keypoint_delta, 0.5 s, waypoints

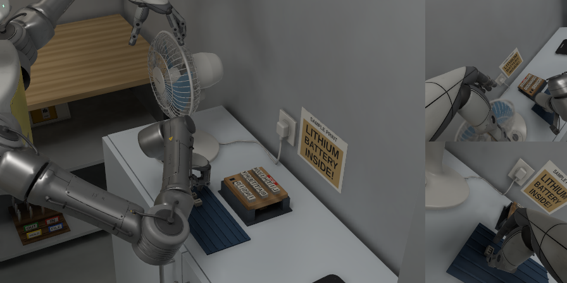R -45 1148 1475, 0 100 0, 89 0 46, 14, tips 15 29 134, 16 72 135, 7 47 80, -11 43 71. L -136 742 1562, 0 100 0, -99 0 -16, 104, tips 9 10 133, 25 -112 135, 6 -113 135, -11 -113 131. Base. Camera 1990, 0 56 83, 100 -1 0

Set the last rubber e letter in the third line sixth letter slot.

R501517500504501501496501497t500500500i500500501m500500499r500500500 L500500500501500500501501500 B500500500
